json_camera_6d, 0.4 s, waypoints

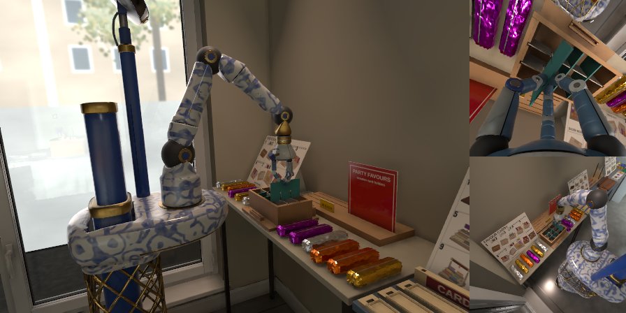R 191 97 1075, 6 98 17, -38 -14 91, 0, tips 0 -9 146, 5 4 145, -5 4 146. Base. Camera 449, -5 -98 -18
{"arm": {"position": [0.191, 0.097, 1.075], "rotation": [-0.923, 0.121, -0.365, -0.380, -0.140, 0.915], "gripper": 0.000, "thumb": [0.000, -0.009, 0.146], "index": [0.005, 0.004, 0.145], "middle": [-0.005, 0.004, 0.146]}, "base": [0.000, 0.000, 0.000]}

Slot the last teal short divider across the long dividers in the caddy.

{"arm": {"position": [0.194, 0.156, 1.086], "rotation": [-0.921, 0.120, -0.372, -0.386, -0.140, 0.912], "gripper": 0.030, "thumb": [0.000, 0.017, 0.129], "index": [-0.023, -0.013, 0.119], "middle": [0.023, -0.013, 0.120]}, "base": [0.000, 0.000, 0.000]}
